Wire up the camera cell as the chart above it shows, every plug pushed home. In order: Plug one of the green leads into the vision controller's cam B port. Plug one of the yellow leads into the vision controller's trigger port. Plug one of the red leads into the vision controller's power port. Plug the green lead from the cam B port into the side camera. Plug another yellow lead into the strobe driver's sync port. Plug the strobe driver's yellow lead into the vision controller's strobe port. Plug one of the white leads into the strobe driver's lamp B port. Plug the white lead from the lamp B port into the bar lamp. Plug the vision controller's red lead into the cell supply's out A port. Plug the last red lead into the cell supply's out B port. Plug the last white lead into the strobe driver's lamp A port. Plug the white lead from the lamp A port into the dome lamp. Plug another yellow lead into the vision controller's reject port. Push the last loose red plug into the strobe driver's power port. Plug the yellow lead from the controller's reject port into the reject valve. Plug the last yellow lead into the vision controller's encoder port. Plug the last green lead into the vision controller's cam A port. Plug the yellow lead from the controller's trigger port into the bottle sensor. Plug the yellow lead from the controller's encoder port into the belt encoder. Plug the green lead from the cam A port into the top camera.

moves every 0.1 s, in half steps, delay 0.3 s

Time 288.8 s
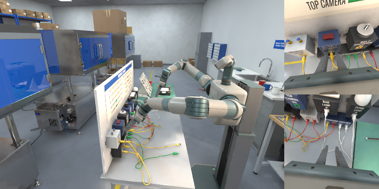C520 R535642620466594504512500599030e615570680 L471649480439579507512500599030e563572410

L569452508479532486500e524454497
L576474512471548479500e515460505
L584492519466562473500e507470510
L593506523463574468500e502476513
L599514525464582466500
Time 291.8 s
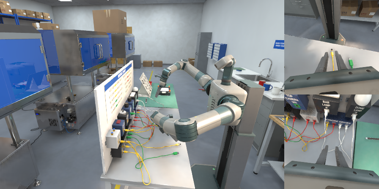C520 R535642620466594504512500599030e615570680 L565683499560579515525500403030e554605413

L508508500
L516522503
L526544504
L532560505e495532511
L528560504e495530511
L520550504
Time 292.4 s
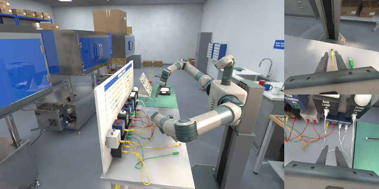C520 R535642620466594504512500599030e615570680 L566684499560579515525500403030e554606413

L510532501
hold
hold
L502500499
hold
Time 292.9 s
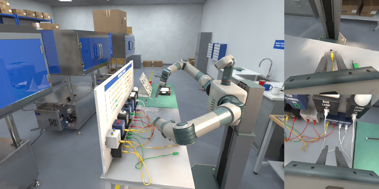C520 R535642620466594504512500599030e615570680 L570695500560578515525500403030e554611414

hold
L502498499500502500470
hold
hold
hold
hold
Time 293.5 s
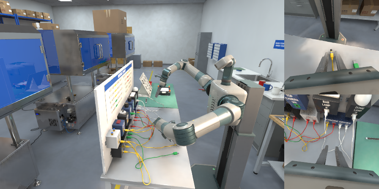C520 R535642620466594504512500599030e615570680 L571696500560579515525500403013e554611414

hold
L500484500
L500464500499498502500
L496428499497496503500
Re496500499 L490400497493490504500e506436487
L476392495483476508500e507420490
L462400495473460513500e509414492
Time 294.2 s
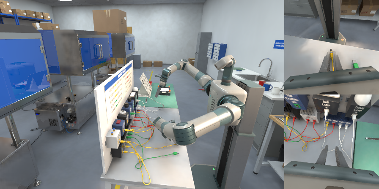C520 R535642620466594504512500599030e615570680 L570694500560579515524500403012e554610414

L442412493465442521500e512408495
L428420491459428526500e516404496
L418422488459418527500e520402495
L414422487462412530500e523402500
L412422487466408532500e528404498
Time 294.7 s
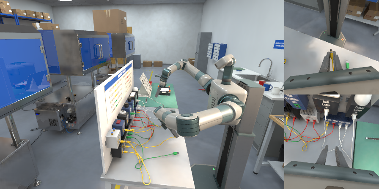C520 R535642620466594504512500599030e615569680 L565675499551585515542490410012e556595411

L412424487471406533500e529408500
L410422486478404533500e531416501
L410422486484404533500e533418501
L411422484490402533500
L411422484495402532500
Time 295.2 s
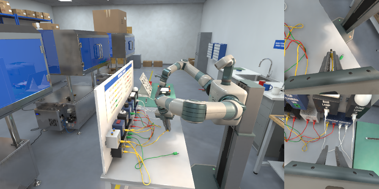C520 R535642620466594504512500599030e615570680 L547660497524596514588485454012e561576410

L411422484501402534500
L409420484507402533500
L409420484513404535500e531448501
L411420482519404535500e530450503
L411418482525406536500
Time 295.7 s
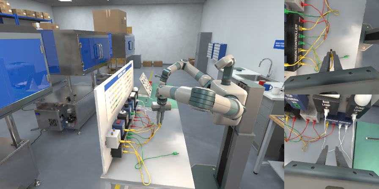C520 R535642620466594504512500599030e615570680 L529645494493599512598504520012e568561410

L413418483531408536500
L413424483537410536500
L418434488540416535500
L426466503537428532500e491492516
L437502523532444526500e471502533
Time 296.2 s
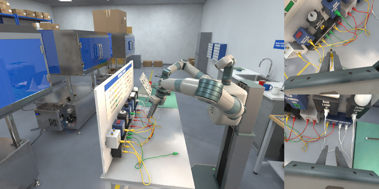C520 R535642620466594504512500599030e615570680 L511629491463592510562517577012e574552410

L452552549523462519500e447516553
L464592566515476513500e428534568
L472618579510488507500e416548581
L472626581e414558587
L456606571
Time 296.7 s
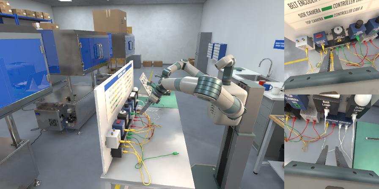C520 R535642620466594504512500599030e615570680 L496625493442581507517504598012e572551413

L440578555
L435546535
L444522521
L462506508
hold
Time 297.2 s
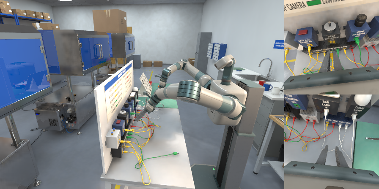C520 R535642620466594504512500599030e615569680 L488647507439579507512500599012e556561429

hold
hold
hold
L496498499
L492498500e497498512
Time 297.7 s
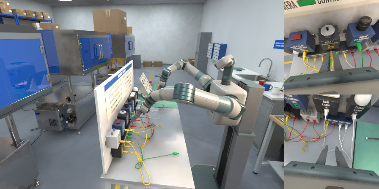C520 R535642620466594504512500599030e615569680 L480650510439579508512500599012e553564433

L487498500499500502500
L485498500
L485498500
L484498499
L481498501
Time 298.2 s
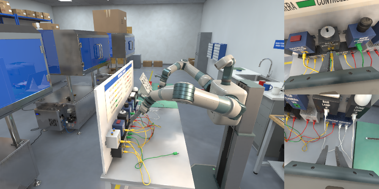C520 R535642620466594504512500599030e615570680 L478650511439579508512500599012e553564434

L477498501
L477498501
L477498501
L477498500
L484498499
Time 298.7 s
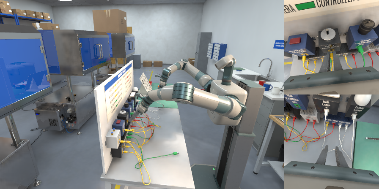C520 R535641620466594504512500599030e615570680 L476650511439579507512500599012e552564435

L492498498
L499498498
L501498496
L505496497
hold
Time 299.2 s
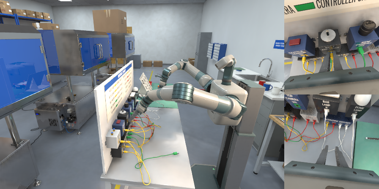C520 R535642620466594504512500599030e615570680 L475650511439579507512500599012e552565436

hold
hold
hold
hold
L503496497500500500518
hold
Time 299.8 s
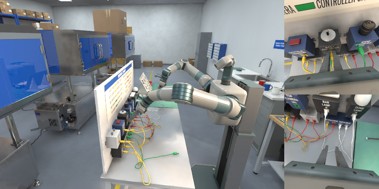C520 R535642620466594504512500599030e615570680 L475650511438578507512500599012e552565435

hold
L502500499
hold
hold
L507492498
L515480498
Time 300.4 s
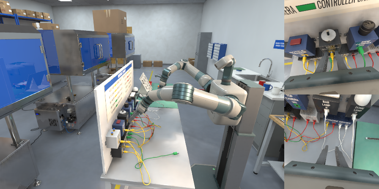C520 R535642620466594504512500599030e615570680 L475649511438578507512500599030e552565435

L529462494498502499500e514472494
L545444490495506496500e525458486
L556442485488516492500e531452480
L562454481479530486500e532460476
L566474474471548479500e529470473
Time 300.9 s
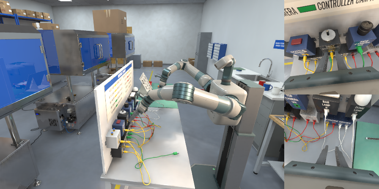C520 R535642620466594504512500599030e615570680 L476647511439579507513500599030e553563434

L572492469465562471500e526482468
L580506463463574468500e521494464
L584514462464582466500
L587522461468586466500
L588528461473590465500
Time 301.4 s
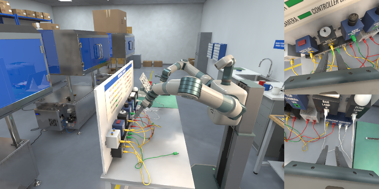C520 R535642620466594504512500599030e615570680 L488640507448585508535513593030e559555429

L588534461479592465500
L589538459483592466500
L587540459489594467500e499550462
L590544458493594467500e498552464
L590546458499594466500e498556464
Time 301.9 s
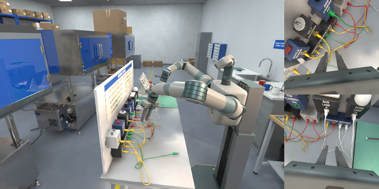C520 R535642620466594504512500599030e615570680 L505644499475596511583516554030e562559420

L590550458503594468500
L588552457510594467500
L588556457515594469500
L588560455522592469500
L588564455528590469500e501576469
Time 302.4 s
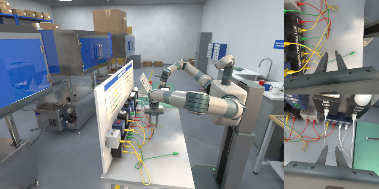C520 R535642620466594504512500599030e615570680 L522653491505599513600496492030e563569412

L588568455532588468500
L588574457538586470500
L583578458540582470500
L579580459541576473500
L567570463538562478500
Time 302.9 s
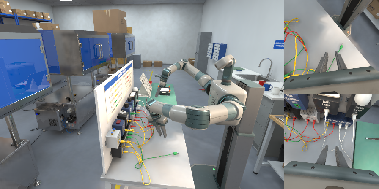C520 R535642620466594504512500599030e615570680 L539666483534593514573484433030e563584404

L550556473530546484500
L532536482520530489500
L519520491
hold
hold
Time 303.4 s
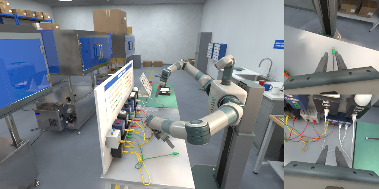C520 R535642620466594504512500599030e615570680 L553680476556582515533495406030e564600400

hold
hold
L508508502e497502503
L513522504e497506503
L524544505e497514503
L531560507
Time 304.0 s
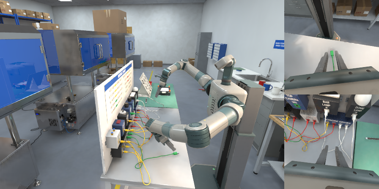C520 R535642620466594504512500599030e615570680 L556683474560579514523500403030e564603400

L527560506
L520548504
L510530501
hold
hold
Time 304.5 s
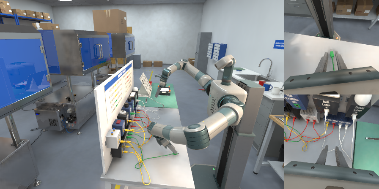C520 R535642620466594504512500599030e615570680 L560692475560579514523500403030e564606400

hold
L502500501
hold
L500500500501500502470
hold
hold
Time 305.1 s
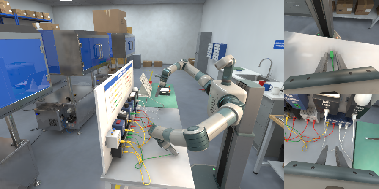C520 R535642620466594504512500599030e615570680 L561696475560579514523500403030e563608401

L502498499500500500500
hold
hold
L502482501
L500462500
L496426499498496501500
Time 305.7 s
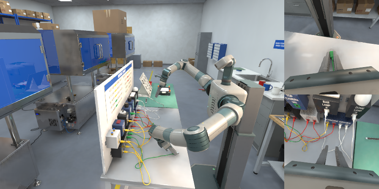C520 R535642620466594504512500599030e615570680 L561696475560579515523500403015e564608400

L493398496493490504500e512444487
L478386489483476509500e517430484
L461388482473460515500e522422483
L445396475463442520500e529420479
L431400471459426526500
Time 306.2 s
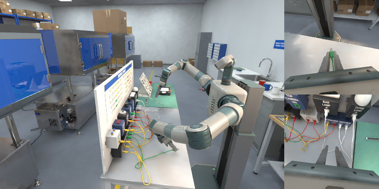C520 R535642620466594504512500599030e615570680 L559684475558580515527499404015e565604399

L424402467459416527500
L421402464462412530500
L417402463466408530500e539432482
L417400463472406531500e537434486
L415400463478404533500e539438487
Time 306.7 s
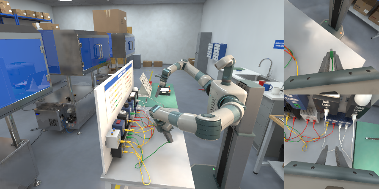C520 R535642620466594504512500599030e615570680 L547664470538591514567484427015e571588394

L415400463482402532500
L415400463488402532500
L415400463494402534500
L418400461502402534500
L418398461506402535500e534466489
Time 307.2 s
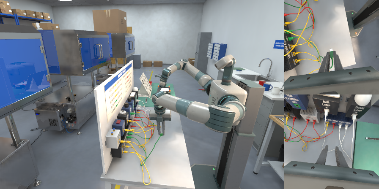C520 R535642620466594504512500599030e615570680 L530644462508599513599493486015e580576390

L418398459513402535500e532468491
L416398459519404535500e529470494
L416398459525406535500
L418398459531408536500
L421400464535410535500
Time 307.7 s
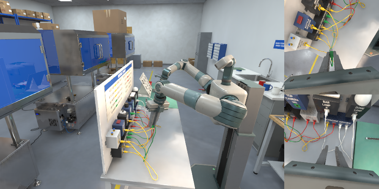C520 R535642620466594504512500599030e615570680 L514627455480597511588513546015e587569388

L426406474540416535500
L438424505537430532500
L454446543532444526500e485472523
L473476592522462519500e464460544
L491500631515476513500e448452564
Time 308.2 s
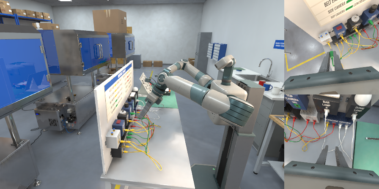C520 R535642620466594504512500599030e615570680 L498607448452587509540513591015e592565386

L504522656e433452580
L512532666e427454593
L515540667e421458604
L517546668e419464612
L516550665e419470620
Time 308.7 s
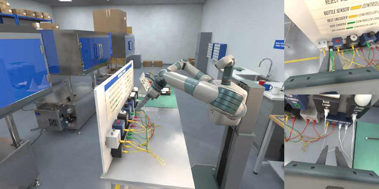C520 R535642620466594504512500599030e615570680 L492603468439579506512501599015e585558394

L518556666e420476629
L517560663e423484636
L517564661e425494643
L516568659e428504646
L516572657e433514649
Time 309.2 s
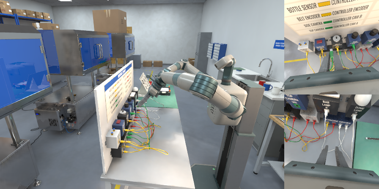C520 R535642620466594504512500599030e615570680 L494613502439579506512501599015e570550417

L517578653e439524651
L516582651e445534653
L516584651e450544654
L515584648e459552655
L511582645e466558651
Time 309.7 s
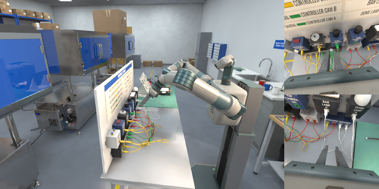C520 R535642620466594504512500599030e615570680 L497628533439579506512501599015e556550446

L503578638502500501500e475564643
L479564615e481564620
L456546587e486560590
L442526554e490546555
L446510528
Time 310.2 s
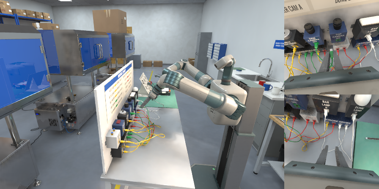C520 R535642621466594504512500599030e615569680 L498645563439579506512501599015e548559477

L464502510
hold
hold
hold
L501498498
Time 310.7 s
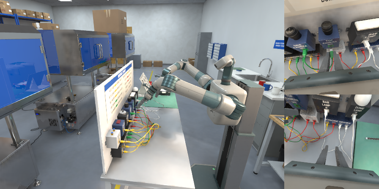C520 R535642620466594504512500599030e615569680 L489650572439579507512501599015e546567489

hold
hold
hold
L501498496
L502496494
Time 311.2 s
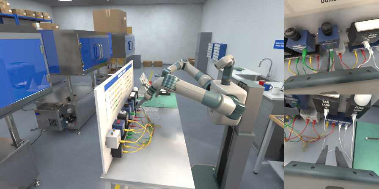C520 R535642621466594504512500599030e615569680 L488650572439579507512501599015e546568489

hold
hold
hold
hold
L498498499
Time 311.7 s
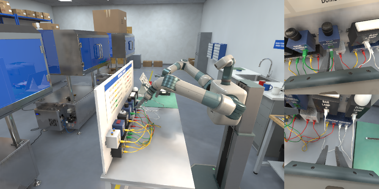C520 R535642620466594504512500599030e615569680 L488650572439579507512501599015e546568489

L492498500502502501500
L489500501
L487498500
L485498500
L484496499
L479498500
L475498501
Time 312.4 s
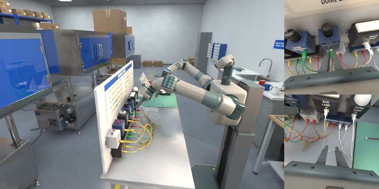C520 R535642620466594504512500599030e615569680 L486650572439579508513500599015e546568488

L473498500
L475498501
hold
L484498499
L492498498
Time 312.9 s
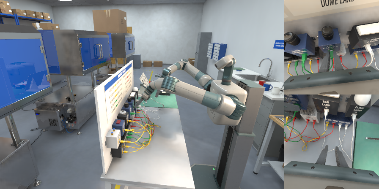C520 R535641620466594504512500599030e615569680 L483650573440580508513500599015e545570489

L499498498
L503498497
L506498495
hold
hold
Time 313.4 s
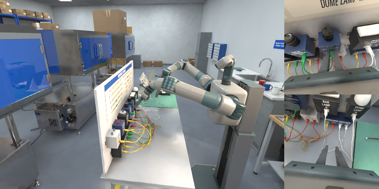C520 R535642620466594504512500599030e615569680 L482650573440580508512500599015e545571489

hold
L505498497500500500519
hold
hold
hold
hold
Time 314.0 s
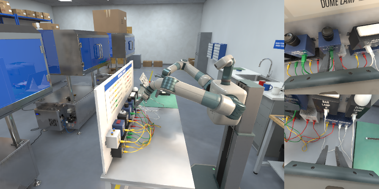C520 R535642621466594504512500599030e615569680 L482650573439579508513500599026e545570489

hold
L503496497
L509486497
L521472494
L546450493499500496500
L574434489500498492500
L611436485498500485500e523440480
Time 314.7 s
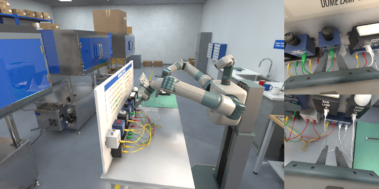C520 R535642620466594504512500599030e615569680 L483649573439579508513500599034e545570489

L635448479497500476500e523442480
L645462480496500472500e520450481
L639470481496500472500
L611480483497500476500
L581486486497500482500
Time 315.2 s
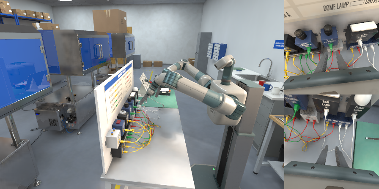C520 R535642620466594504512500599030e615570680 L495640571443582508513499599034e549560485

L548492491
hold
hold
hold
hold
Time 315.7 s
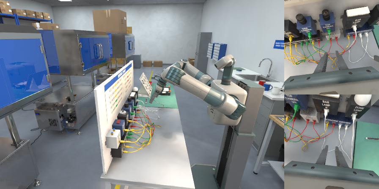C520 R535642620466594504512500599030e615569680 L519635568457590506513500599034e551554482

L503498497501500498500
hold
hold
hold
hold
hold
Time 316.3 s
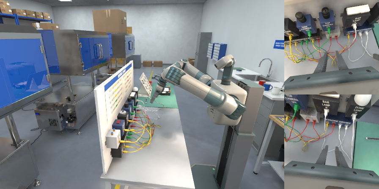C520 R535642620466594504512500599030e615569680 L520635568458591506513500599034e551554482

hold
hold
hold
hold
hold
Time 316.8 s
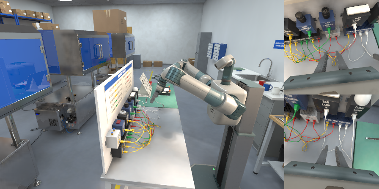C520 R535642620466594504512500599030e615569680 L520635568458591506513500599034e551554481

hold
hold
hold
hold
hold
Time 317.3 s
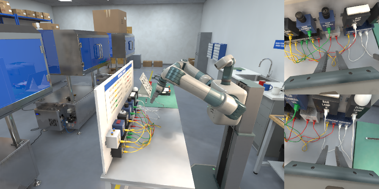C520 R535642620466594504512500599030e615569680 L520635568458591506513500599034e551554481

done
